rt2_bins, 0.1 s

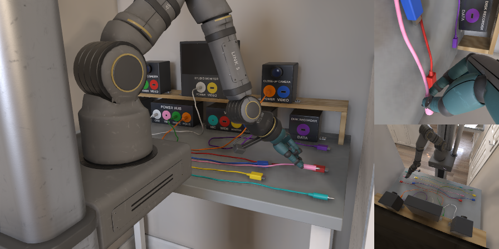R 400 -288 40, -3 -68 -73, 100 1 -5, 0, tips 13 32 105, 14 48 105, 5 37 56. Base. Camera -379 -392 363, 84 46 -28, 47 -88 -3

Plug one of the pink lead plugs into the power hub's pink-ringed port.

0 131 142 136 128 135 140 255 128 128 128 128 128 128 128 128 128 128 128 128
